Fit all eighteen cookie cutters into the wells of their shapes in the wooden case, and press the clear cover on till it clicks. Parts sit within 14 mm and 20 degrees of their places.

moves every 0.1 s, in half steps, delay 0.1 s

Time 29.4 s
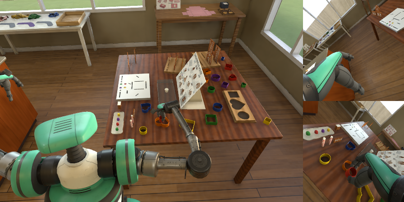C543 R510722445500600500468500595027t515525624i524567626m506567625r490543556l478541551e543683343 L313654434500600500513500401096t515512623i524395624m506394625r490460566l479461559e295675368

B498494502
B496491504
B495488505
B494485506
B494482508
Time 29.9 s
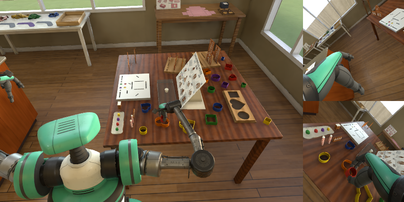C543 R513722445500600500466500594027t515525624i524567626m506567625r490543556l478541551e547683344 L316654431500600500514500401096t515512623i524395624m506394625r490460566l479461559e299675366

B493479509
B491476510
B490473512
B489470513
B488468513
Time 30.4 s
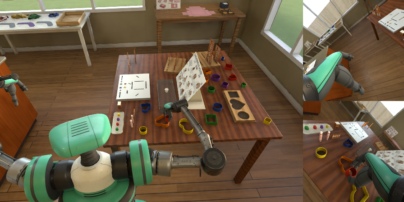C543 R521722446500600500463500593027t515525624i524567626m506567625r490543556l478541551e559683346 L326654424500600500518500402096t515512623i524395624m506394625r490460566l479461559e310675359

B488466514
B487463516
B486460517
B485459518
B484457519
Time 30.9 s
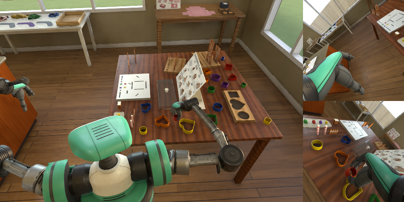C543 R535722447500600500457500590027t515525624i524567626m506567625r490543556l478541551e578683349 L341654414500600500524500403096t515512623i524395624m506394625r490460566l479461559e329675348

B484455519
B484453520
B483452521
B482450521
B482449521
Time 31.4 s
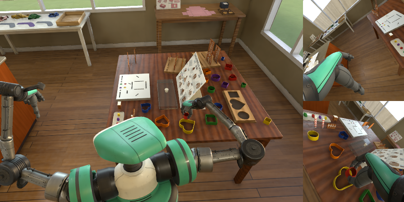C543 R550722450500600500451500587027t515525624i524567626m506567625r490543556l478541551e602683356 L359654404500600500531500405096t515512623i524395624m506394625r490460566l479461559e354675336

B481448522
B481447523
B481446523
B481446523
B481446523
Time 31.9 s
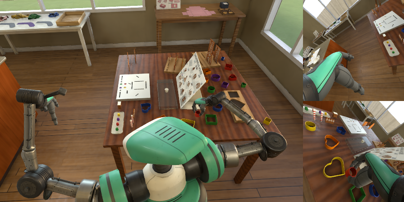C543 R571722455500600500443500582027t515525624i524567626m506567625r490543556l478541551e629683365 L385654391500600500539500408096t515512623i524395624m506394625r490460566l479461559e383675324

B481446523
B481445523
B481445523
B481446523
B481447523
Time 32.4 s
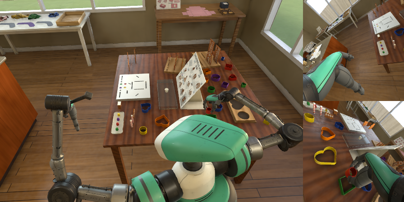C543 R591722463500600500436500577027t515525624i524567626m506567625r490543556l478541551e656683378 L411654382500600500547500412096t515512623i524395624m506394625r490460566l479461559e415675315

B481448522
B482449522
B482449522
B482450521
B483452520
